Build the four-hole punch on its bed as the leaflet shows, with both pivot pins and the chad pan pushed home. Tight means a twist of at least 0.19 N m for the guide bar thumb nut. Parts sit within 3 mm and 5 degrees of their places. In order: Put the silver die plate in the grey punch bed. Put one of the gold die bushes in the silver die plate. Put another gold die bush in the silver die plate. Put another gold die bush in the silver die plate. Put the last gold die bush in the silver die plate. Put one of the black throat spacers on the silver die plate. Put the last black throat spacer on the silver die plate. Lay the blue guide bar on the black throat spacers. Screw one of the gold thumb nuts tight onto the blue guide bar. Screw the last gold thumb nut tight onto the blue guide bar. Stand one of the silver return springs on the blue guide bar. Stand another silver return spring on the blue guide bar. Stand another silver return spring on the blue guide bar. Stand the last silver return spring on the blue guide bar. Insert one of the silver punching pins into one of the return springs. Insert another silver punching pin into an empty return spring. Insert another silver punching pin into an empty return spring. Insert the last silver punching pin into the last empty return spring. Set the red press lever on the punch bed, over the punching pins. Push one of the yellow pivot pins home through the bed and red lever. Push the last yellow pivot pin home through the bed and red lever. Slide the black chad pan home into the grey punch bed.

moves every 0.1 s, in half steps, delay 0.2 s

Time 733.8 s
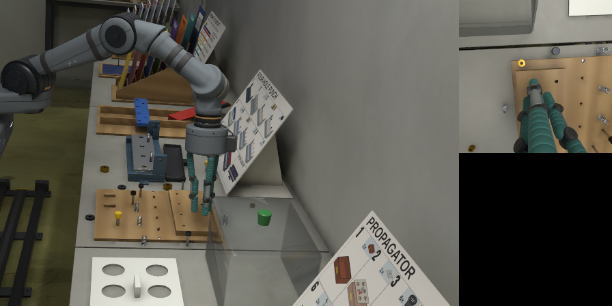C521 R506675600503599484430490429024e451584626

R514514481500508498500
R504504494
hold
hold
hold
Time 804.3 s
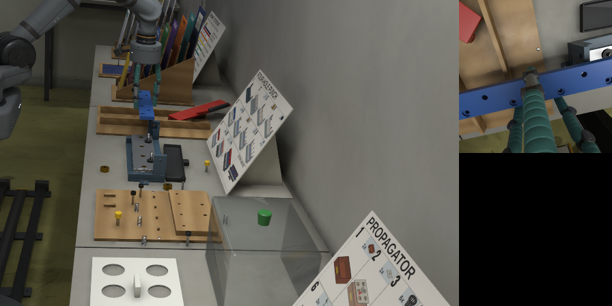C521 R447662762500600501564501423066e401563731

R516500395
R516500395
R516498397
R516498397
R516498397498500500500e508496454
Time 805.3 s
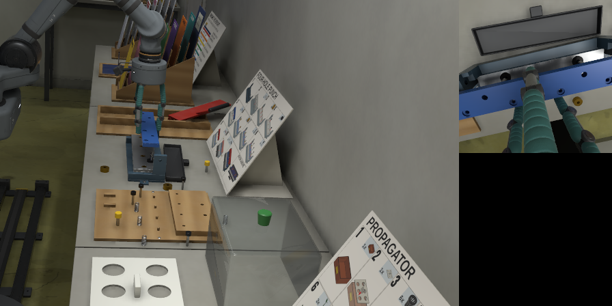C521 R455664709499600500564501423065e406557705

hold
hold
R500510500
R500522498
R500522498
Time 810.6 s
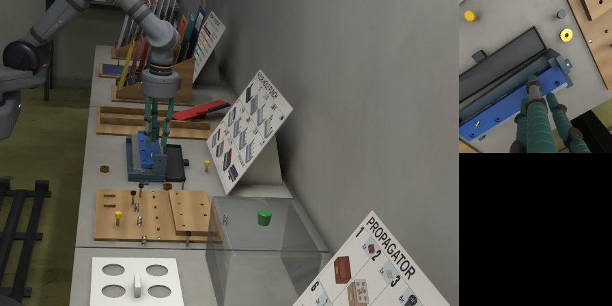C521 R467664684499600500525501403036e416560692

R531488438500536498500
R531490438500534498500
R531504438500532500500
R528524444500530500500
R519554463500520500500
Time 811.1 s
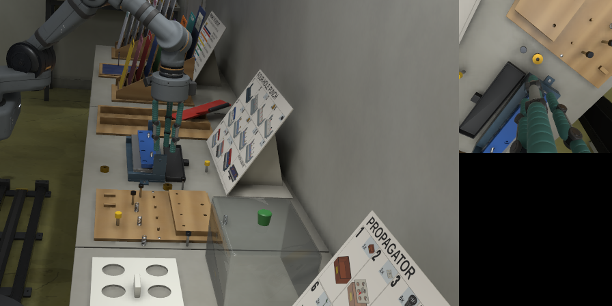C521 R475662668499600500492500400036e424563682

R509572485498510498500e525540492
R504568496e516538501
R500552502
R500530502
R500510500
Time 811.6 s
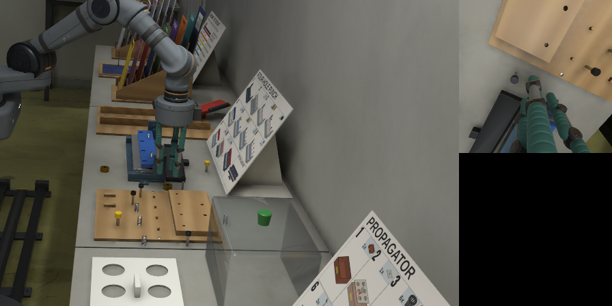C521 R478678663499600500482500402036e430573678

hold
hold
R500516500
R500534500
R500536500
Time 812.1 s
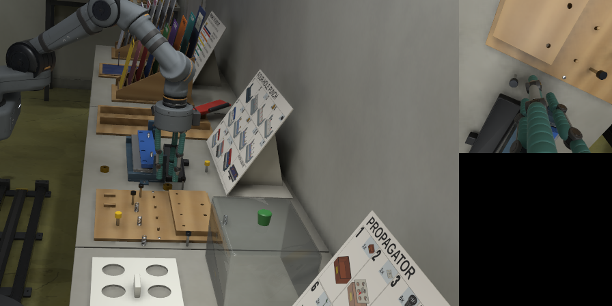C521 R478680662500600500482500402036e431574678

R500526500
R498512500500500500500
R498504500
hold
R500500500500500500481
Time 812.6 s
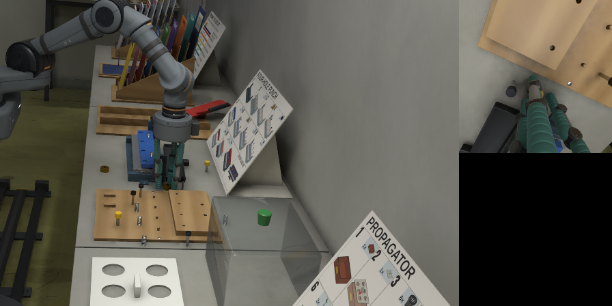C521 R478686663499600500482500402036e432577678

hold
hold
hold
hold
hold
hold
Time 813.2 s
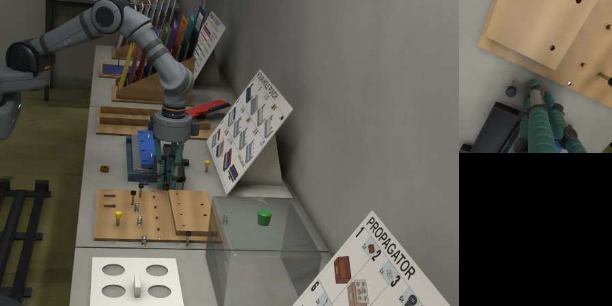C521 R478686663499600500482499402023e432577678

R500500500500500500490
hold
hold
hold
hold
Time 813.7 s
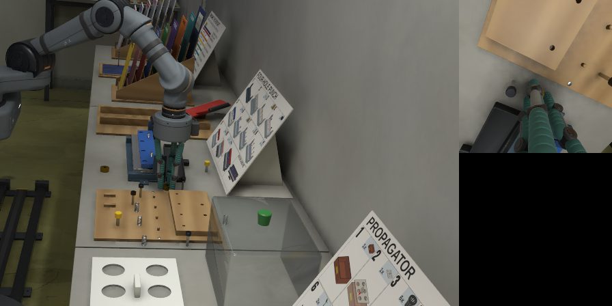C521 R478686663499600500482499402022e432577678

R500472500
R500442500
R500416502
R498406504500496500500
R491416515500486502500
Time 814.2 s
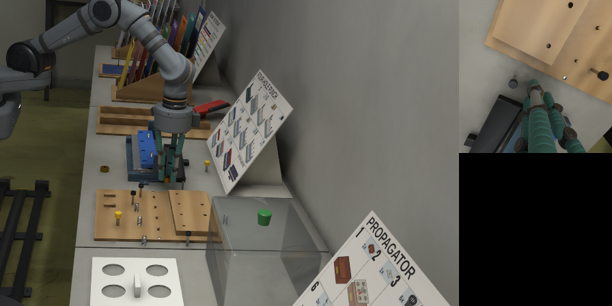C521 R478675663500600499482499402022e429571678

R484438527502474502500
R481468535500466502500
R479492538500464502500
R479502540500464502500
R479504538500464500500
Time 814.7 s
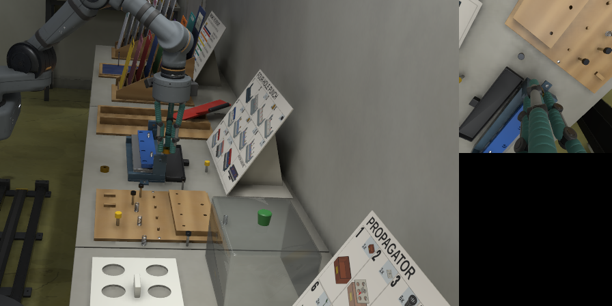C521 R474661669500600499503499400022e423563682

R479502538502462500500
R479502536502464500500
R479502538500464500500
R477504538500464502500
R477504538500464502500
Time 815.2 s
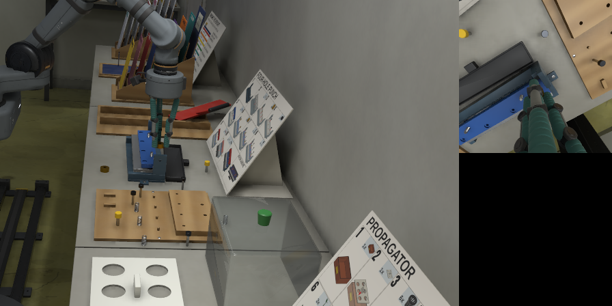C521 R468662680500600500540500408022e417559689

R479508536500466500500
R486522527500474500500
R491532517500484500500
R497524508
hold
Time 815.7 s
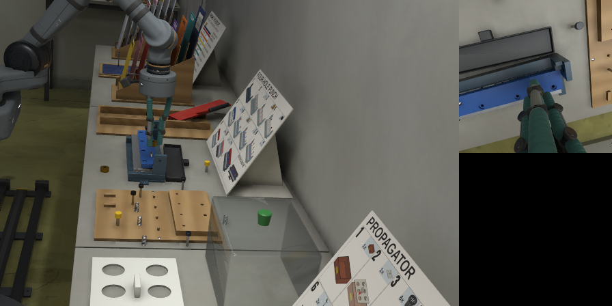C521 R463666688499600500562500422022e414558693

hold
hold
R500510498
R500518498
R500516500500498500500
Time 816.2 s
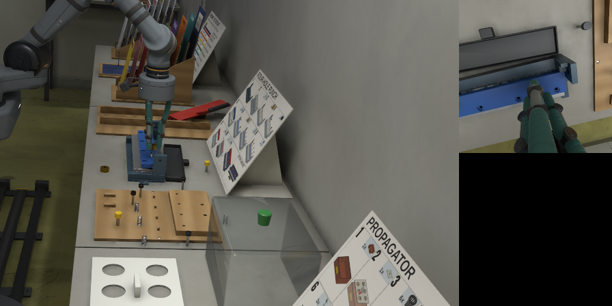C521 R463668688499600500563500423022e416559694

R500510500
hold
hold
R500500500
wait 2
R500502500
R500504500
R500506500
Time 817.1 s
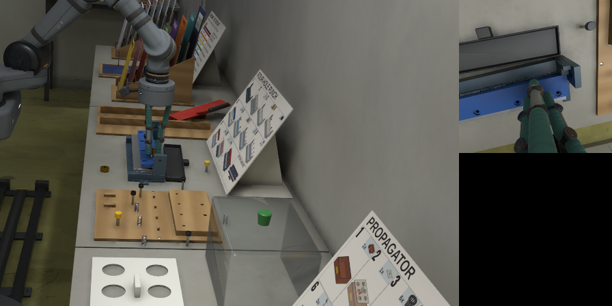C521 R463671688499600500564500423022e417560694

R500506500500508500500
R500504500500544500500e496508506
R500502498500582500500
R500502498500600500500
R500502498500602500500
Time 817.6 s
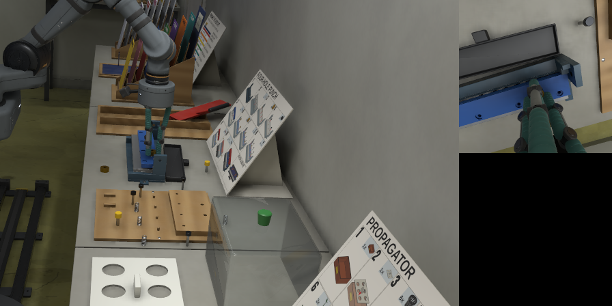C521 R463672689499600500553501415022e417561694

R500502498500602500500
R500502498500604500500
R500502498500602500500
R500502498500602500500
R500502498500602500500
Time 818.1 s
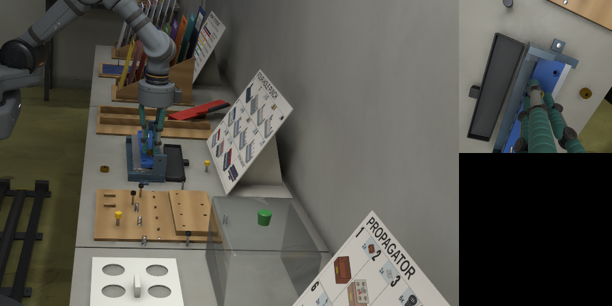C521 R463672689499600500461500408022e416563695

R500502498500602500500e492512505
R500502498500602500500
R500502498500602500500
R500502498500602500500
R498502498500602500500
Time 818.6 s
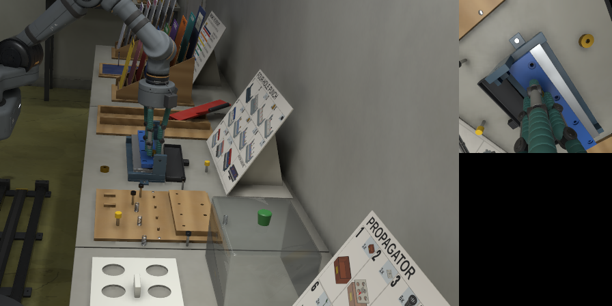C521 R463672689499600500400499490022e414566696

R498502498500602500500
R498502498500602500500
R498502498500602500500
R498502498500602500500
R498502498500602500500
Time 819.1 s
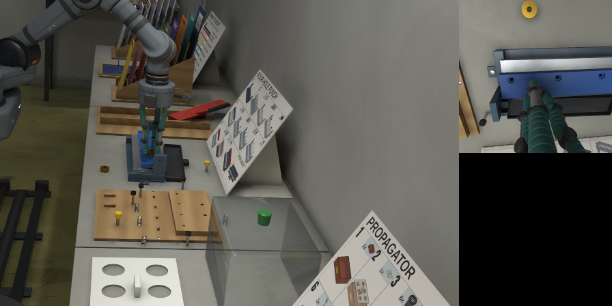C521 R463672689500600500428500570022e414566697

R498502498500596500500
R498502498500560502500
hold
R498502498500502500500
R498502498500500500500
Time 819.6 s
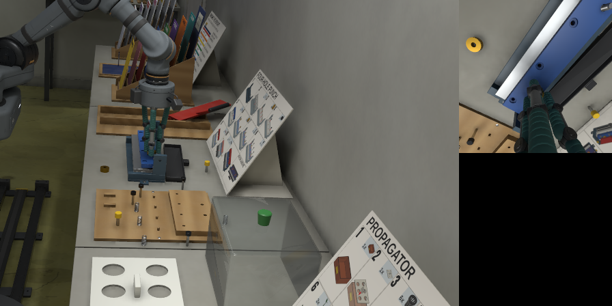C521 R463672689499600500505500600022e413568697

hold
R500500500500500500500
hold
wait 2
R500502498500454500510
R498502498500410500500
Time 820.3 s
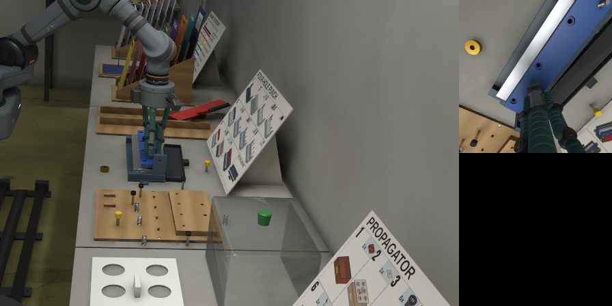C521 R463672689500600500505500600022e413568697

R498502498500394502500
R500502500500394500500
R500500500500396500500
R500500500500394500500
R502500500500394500500
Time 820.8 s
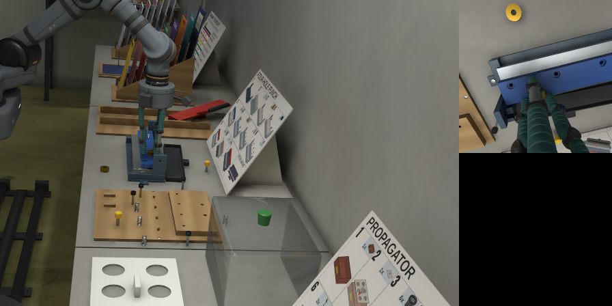C521 R463673688499600500423500564033e414566696

R500500500500396500500
R500500500500396500500
R500500500500396500500
R500500500500394500500e498498500
R500500500500394500500
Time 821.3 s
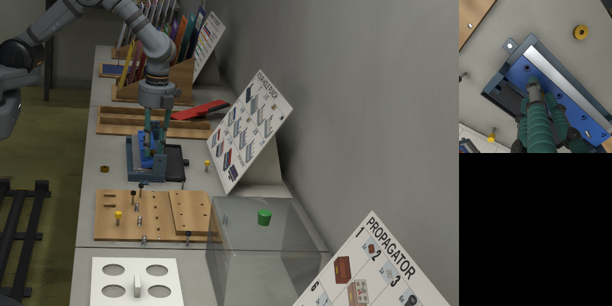C521 R463673688499600499405499470033e416564696

R500500500500394500500
R500500500500396500500
R500500500500396502500
R500500500500394502500
R500500500500394500500
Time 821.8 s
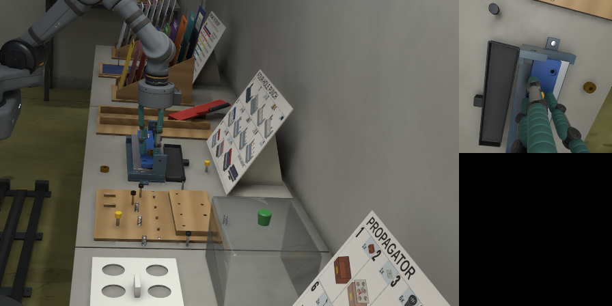C521 R463673688500600499474499403033e416562695

R500500500500396500500
R500500500500396500500
R500500500500396502500
R500500500500394502500
R500500500500394500500
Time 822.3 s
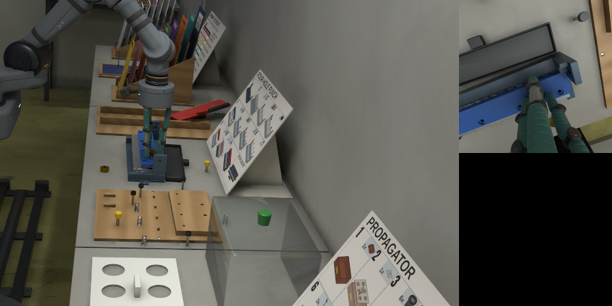C521 R463673688499600499567500426033e418560693

R500502500500396500500e504498496
R500500500500396500500
R500500500500394500500
R500500498500394500500
R500500500500396502500
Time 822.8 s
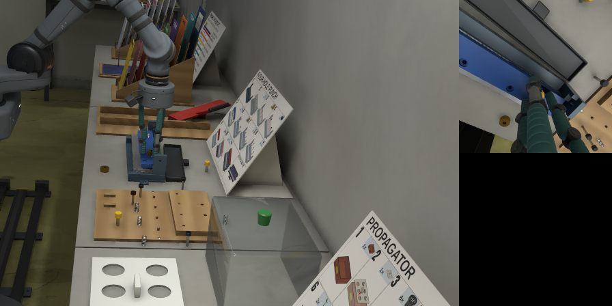C521 R463673688500600499600500507033e419559692

R500500500500410500483
R500500500500484500500
R500500500500564500500e495508510
R500500500500602500500
R500500498500608500500
